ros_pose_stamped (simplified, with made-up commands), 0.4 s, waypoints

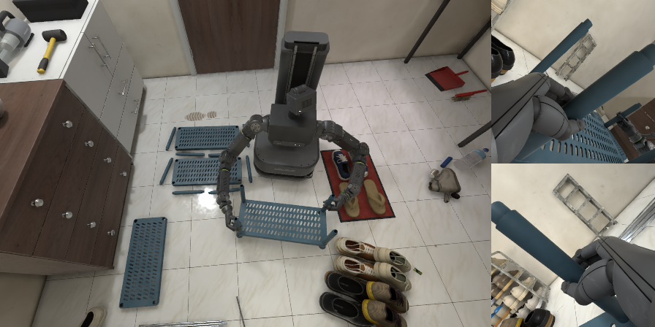R 658 -233 299, 37 93 -1, 93 -37 0, 2, tips 13 30 103, 21 46 103, 7 43 104, -8 36 47, -18 35 43. L 467 232 299, 7 -100 0, -100 -7 0, 3, tips 12 -29 104, 21 -47 105, 5 -43 104, -9 -37 48, -18 -35 42. Base. Camera 949 -124 1559, -48 -9 -87, -13 99 -3
right_pose: {position: {x: 0.6583, y: -0.2329, z: 0.2988}, orientation: {x: -0.589, y: -0.395, z: -0.583, w: 0.395}}
right_gripper: {position: 0.0016}
right_thumb: {thumb_x: 0.0132, thumb_y: 0.0301, thumb_z: 0.1026}
right_index: {index_x: 0.0210, index_y: 0.0457, index_z: 0.1033}
right_middle: {middle_x: 0.0070, middle_y: 0.0430, middle_z: 0.1040}
right_ring: {ring_x: -0.0082, ring_y: 0.0365, ring_z: 0.0468}
right_little: {little_x: -0.0183, little_y: 0.0350, little_z: 0.0429}
left_pose: {position: {x: 0.4667, y: 0.2321, z: 0.2991}, orientation: {x: 0.519, y: -0.483, z: 0.517, w: 0.480}}
left_gripper: {position: 0.0034}
left_thumb: {thumb_x: 0.0121, thumb_y: -0.0289, thumb_z: 0.1037}
left_index: {index_x: 0.0206, index_y: -0.0467, index_z: 0.1054}
left_middle: {middle_x: 0.0051, middle_y: -0.0431, middle_z: 0.1040}
left_ring: {ring_x: -0.0086, ring_y: -0.0370, ring_z: 0.0475}
left_little: {little_x: -0.0184, little_y: -0.0352, little_z: 0.0424}
base: {forward: 0.0000, left: 0.0000, turn_left: 0.000}

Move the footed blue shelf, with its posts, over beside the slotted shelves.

right_pose: {position: {x: 0.6588, y: -0.2354, z: 0.3009}, orientation: {x: -0.586, y: -0.393, z: -0.587, w: 0.396}}
right_gripper: {position: 0.0000}
right_thumb: {thumb_x: 0.0170, thumb_y: 0.0604, thumb_z: 0.0865}
right_index: {index_x: 0.0159, index_y: 0.0295, index_z: 0.0952}
right_middle: {middle_x: 0.0044, middle_y: 0.0342, middle_z: 0.0991}
right_ring: {ring_x: -0.0082, ring_y: 0.0362, ring_z: 0.0467}
right_little: {little_x: -0.0178, little_y: 0.0342, little_z: 0.0431}
left_pose: {position: {x: 0.4669, y: 0.2343, z: 0.2998}, orientation: {x: 0.518, y: -0.484, z: 0.515, w: 0.482}}
left_gripper: {position: 0.0000}
left_thumb: {thumb_x: 0.0193, thumb_y: -0.0639, thumb_z: 0.0847}
left_index: {index_x: 0.0157, index_y: -0.0265, index_z: 0.0954}
left_middle: {middle_x: 0.0038, middle_y: -0.0294, middle_z: 0.0954}
left_ring: {ring_x: -0.0085, ring_y: -0.0360, ring_z: 0.0479}
left_little: {little_x: -0.0179, little_y: -0.0342, little_z: 0.0432}
base: {forward: 0.0143, left: 0.0044, turn_left: -0.014}
